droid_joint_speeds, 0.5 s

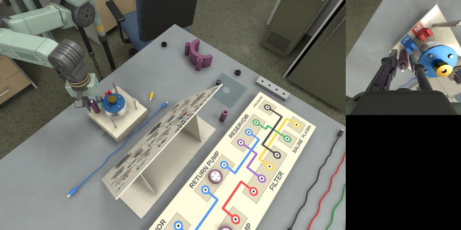R joints 85 108 -75 99 -69 102 62, 630 -258 97, -1 0 -100, 70 72 -1, 30. Torso joints 601. Base. Camera 1098 -389 783, -29 37 -88, 75 66 3

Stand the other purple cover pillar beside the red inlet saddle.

[-0.01, 0.09, 0.09, -0.10, 0.09, 0.10, -0.04, 0.75, 0.000, 0.000, 0.000, 0.000]
